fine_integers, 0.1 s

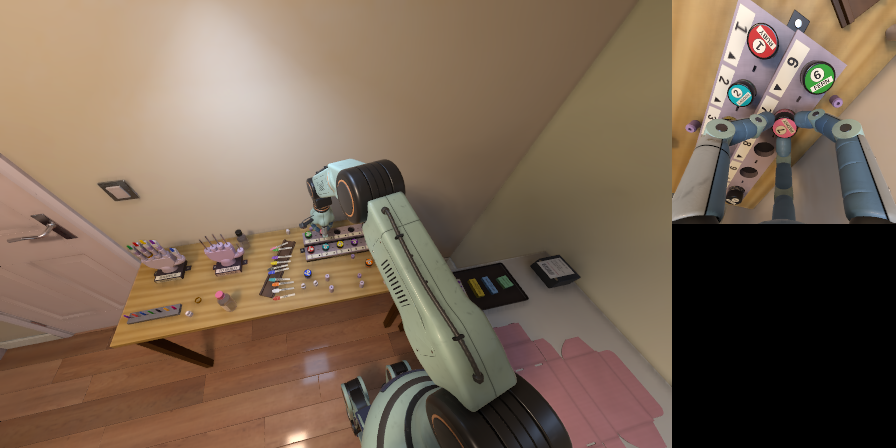R 614 65 755, 4 -1 -100, 99 -10 4, 24, tips 0 -20 146, 18 11 146, -17 9 146. Base. Camera 46 187 1506, 61 -19 -77, -30 -95 0
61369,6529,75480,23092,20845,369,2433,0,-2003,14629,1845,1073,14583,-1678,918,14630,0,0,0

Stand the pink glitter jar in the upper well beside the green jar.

61481,6490,75279,23288,21024,100,971,0,-1198,14308,855,530,14152,-739,277,14131,-21,-5,0
